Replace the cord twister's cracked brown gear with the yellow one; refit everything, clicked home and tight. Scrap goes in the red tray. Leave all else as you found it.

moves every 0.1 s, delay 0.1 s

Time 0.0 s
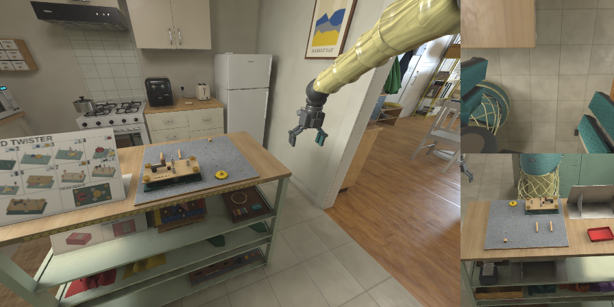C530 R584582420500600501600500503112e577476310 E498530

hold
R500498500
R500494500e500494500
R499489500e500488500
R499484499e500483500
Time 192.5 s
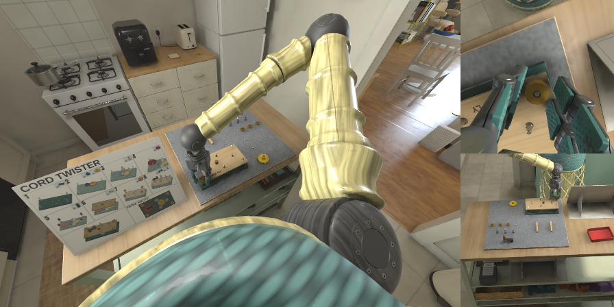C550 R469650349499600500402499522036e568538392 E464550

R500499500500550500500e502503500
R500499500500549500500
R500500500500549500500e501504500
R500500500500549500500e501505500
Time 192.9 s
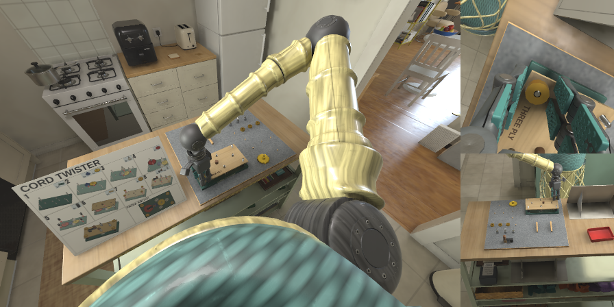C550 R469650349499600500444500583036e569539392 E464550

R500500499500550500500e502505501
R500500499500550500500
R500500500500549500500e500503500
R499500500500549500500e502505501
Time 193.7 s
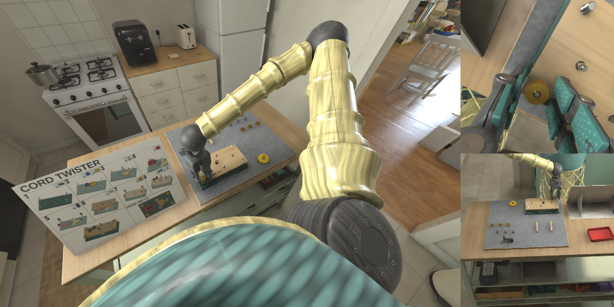C550 R469650349499600500580501560036e570542392 E464550

R499500500500550500500
R499501500500550500500e501504501
R500500500500549500500
R500500499500549500500e503504501
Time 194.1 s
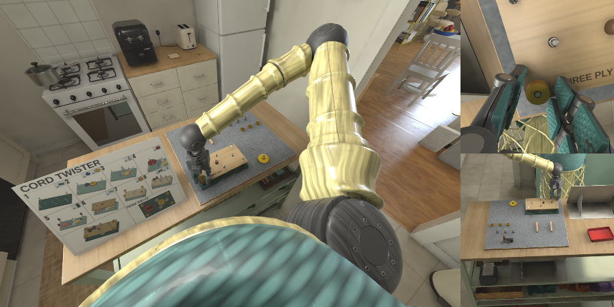C550 R469650349499600500599501489036e571544392 E464550

R500500499500538500500
R500500500500518500500
hold
hold
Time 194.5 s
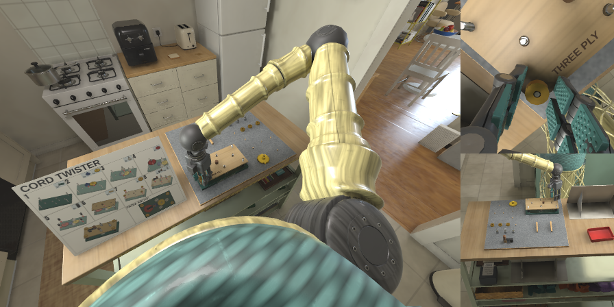C550 R469650349499600500585501447036e571545393 E464550

R499500499500500500500
hold
hold
R500499500500500500464
hold
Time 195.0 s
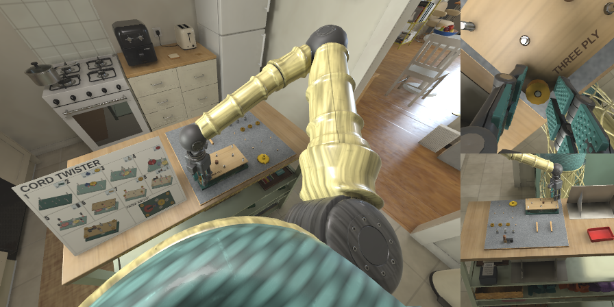C550 R469650349499600500585501447036e571545393 E464550

hold
hold
hold
hold
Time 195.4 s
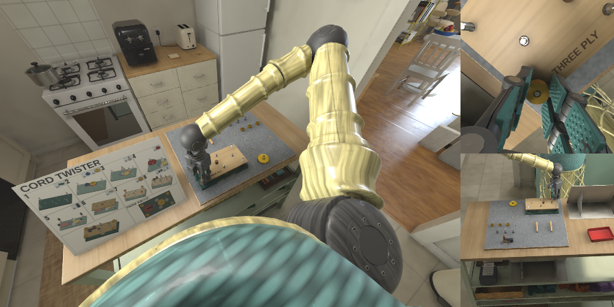C550 R469650349499600500585501447024e571545393 E464550

R500500500500489500500
R500500500500469500500e501500500
R500500499500455500500
R500500499500451500500e500497500
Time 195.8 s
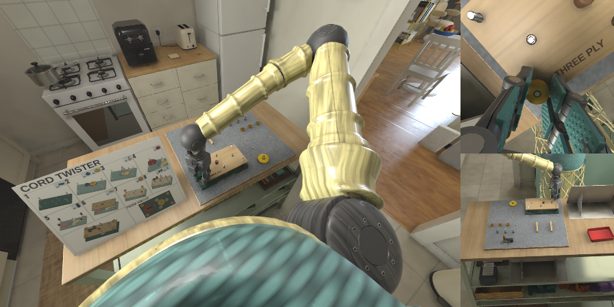C550 R469650349499600500594501467023e571545393 E464550

R499500499500450500500
R499500499500450500500e499498500
R499500499500451500500
R500500499500451500500e499497500
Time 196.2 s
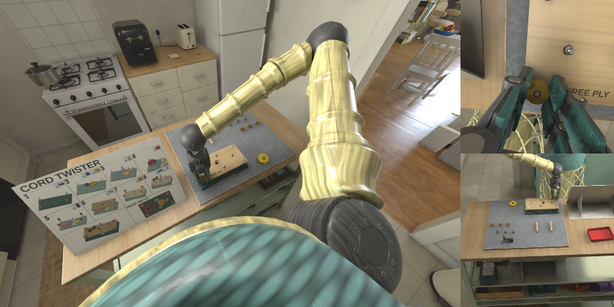C550 R469650349499600500591501541023e571543392 E464550

R500500499500450500500
R500500499500450500500e500498500
R499500499500450500500
R499500499500450500500e499498500
